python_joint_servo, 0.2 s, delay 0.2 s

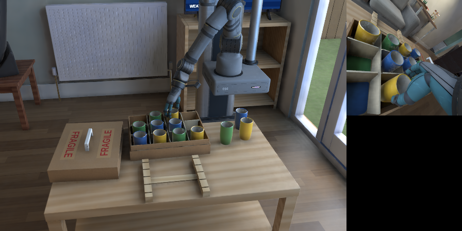R joints 17 35 -41 129 126 27 -124, 311 -322 544, -2 -2 -100, 73 -68 0, 46, tips 12 8 105, 18 66 106, 4 67 105. Torso joints 265. Base. Camera 1572 -478 1256, -86 11 -49, 12 99 0
arm.servo_j([0.292, 0.610, -0.715, 2.253, 2.207, 0.469, -2.165])
arm.gripper.move(0.046)
arm.move_thumb(0.012, 0.008, 0.105)
arm.move_index(0.018, 0.066, 0.106)
arm.move_middle(0.004, 0.067, 0.105)
torso.move(0.265)
base.move(0.000, 0.000, 0.000)

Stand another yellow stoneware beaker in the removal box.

arm.servo_j([0.285, 0.662, -0.717, 2.247, 2.267, 0.506, -2.195])
arm.gripper.move(0.049)
arm.move_thumb(0.012, 0.006, 0.105)
arm.move_index(0.018, 0.067, 0.106)
arm.move_middle(0.004, 0.068, 0.105)
